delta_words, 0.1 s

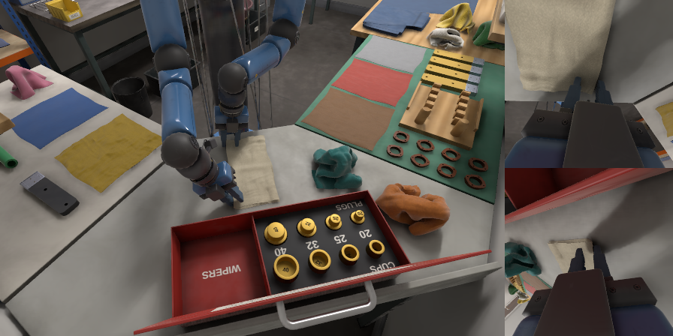R -59 603 395, 44 90 6, -89 44 -12, 20. L -81 604 611, -11 99 -1, -98 -11 -14, 30. Base. Camera 625, -1 77 64, 100 2 0

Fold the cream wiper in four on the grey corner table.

R right 0 tipaway 0 L right 0 tipaway 0 B500500500
